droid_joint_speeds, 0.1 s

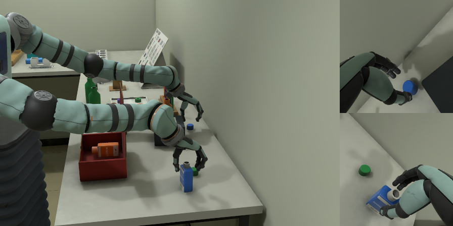R joints 71 25 -61 47 78 -51 32, 674 -78 853, -4 11 -99, 94 34 0, 47, tips 13 10 105, 18 69 106, 3 69 105. L joints 51 38 -23 47 53 -60 34, 671 387 824, 0 -1 -100, -98 -19 0, 42, tips 12 -12 105, 18 -66 106, 3 -66 105. Torso joints 264. Base. Camera 701 -1092 1383, -7 94 -34, 100 8 0

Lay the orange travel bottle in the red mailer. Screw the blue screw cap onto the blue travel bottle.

[-0.08, -0.12, 0.00, -0.20, -0.05, 0.17, -0.16, 0.43, 0.000, 0.000, 0.000, 0.000, 0.000, 0.000, 0.000, 0.000, 0.000, 0.02, -0.11, -0.04, -0.28, -0.07, 0.27, -0.16, 0.48, 0.000, 0.000, 0.000, 0.000, 0.000, 0.000, 0.000, 0.000, 0.000, 0.000, 0.000, 0.000, 0.00]
